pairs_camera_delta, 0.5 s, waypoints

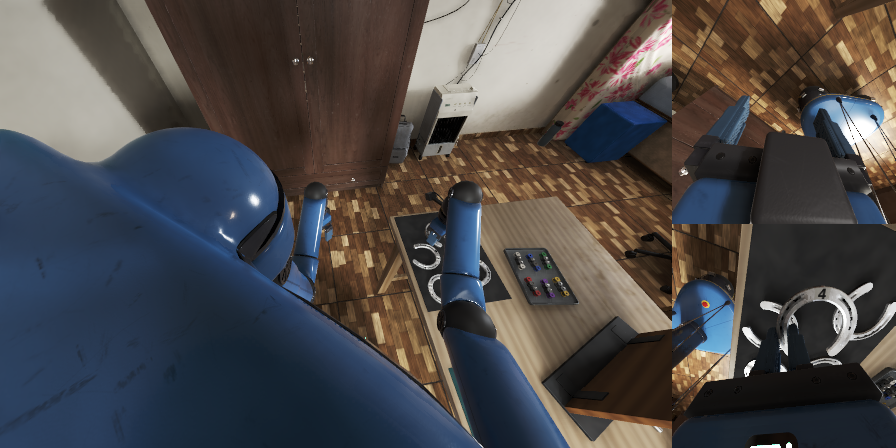R 334 51 765, 0 56 83, 80 -49 34, 16. L -66 24 925, 0 56 83, 69 60 -41, 94. Base. Camera 1520, 0 -56 -83

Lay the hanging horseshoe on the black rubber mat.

R: position x=+0 y=+1 z=-2 rotation rx=+0.2 ry=+0.0 rz=+0.0 grip=-15 | L: position x=+0 y=+1 z=-2 rotation rx=+0.2 ry=+0.0 rz=+0.0 | base forward=+24 left=+45 turn_left=+1.6
